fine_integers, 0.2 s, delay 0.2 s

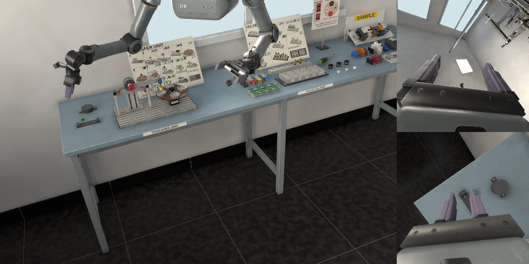R 500 -577 1019, 11 -39 -91, -93 -37 4, 31. L 423 290 1199, 96 -6 28, 18 90 -40, 94. Base. Camera 1778 855 1871, -74 -40 -55, -42 90 -9
50021,-57723,101907,23505,-15824,4638,3126,42289,28992,119895,-2365,12802,-4271,9400,0,0,0

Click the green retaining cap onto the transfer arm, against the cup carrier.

47197,-58706,94973,24046,-17958,2185,3126,42269,28999,119888,-2364,12803,-4273,9400,-5,5,0
